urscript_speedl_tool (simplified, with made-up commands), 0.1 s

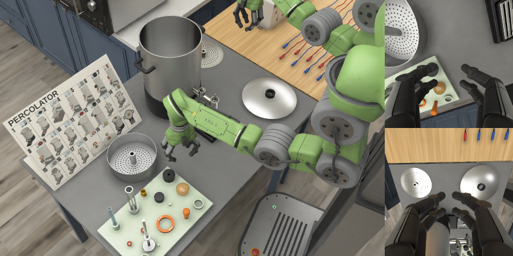R 217 986 1216, 0 100 0, 75 0 -67, 12, tips 19 -14 146, 18 14 147, -18 14 147, -18 -14 146. L -29 1145 737, 1 100 -1, 93 -1 36, 46, tips 19 31 147, 18 -31 147, -18 -31 147, -18 31 147. Base. Camera 1256, 1 81 59, 100 -1 0

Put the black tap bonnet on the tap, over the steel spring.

right: speedl(in_tool([0.000, 0.000, 0.000, 0.00, 0.00, 0.00]), a=5)
right: rq_move(231)
right: set_thumb([0.000, 0.000, 0.000])
right: set_index([0.000, 0.000, 0.000])
right: set_middle([0.000, 0.000, 0.000])
right: set_ring([0.000, 0.000, 0.000])
left: speedl(in_tool([-0.066, -0.128, 0.103, 0.04, 0.01, -0.03]), a=5)
left: rq_move(161)
left: set_thumb([0.000, 0.000, 0.000])
left: set_index([0.000, 0.000, 0.000])
left: set_middle([0.000, 0.000, 0.000])
left: set_ring([0.000, 0.000, 0.000])
set_base([0.000, 0.000, 0.00])
